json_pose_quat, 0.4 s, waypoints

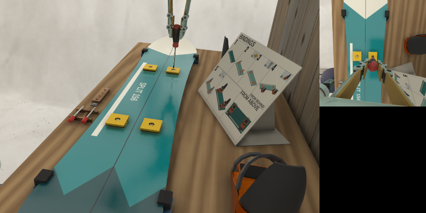R 534 -740 190, 5 0 -100, -15 -99 0, 32. Base. Camera -764 -834 483, 88 10 -46, 14 -99 7
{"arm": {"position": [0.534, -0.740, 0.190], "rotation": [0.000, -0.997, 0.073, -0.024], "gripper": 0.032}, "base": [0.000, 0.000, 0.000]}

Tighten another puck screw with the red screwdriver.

{"arm": {"position": [0.535, -0.744, 0.189], "rotation": [0.008, -0.967, -0.253, -0.022], "gripper": 0.024}}
